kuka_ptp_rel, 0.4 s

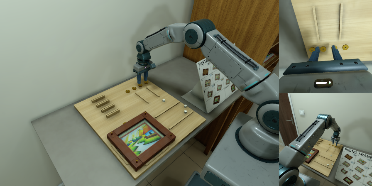R joints 9 64 0 62 0 55 -2, 716 -102 83, 0 0 -100, 13 99 0, 42. Torso joints 592. Base. Camera 140 612 731, 49 -60 -63, -75 -66 4

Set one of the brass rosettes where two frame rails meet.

PTP_REL {A1 0.94, A2 6.11, A3 0.03, A4 -9.79, A5 0.01, A6 3.84, A7 -0.88}
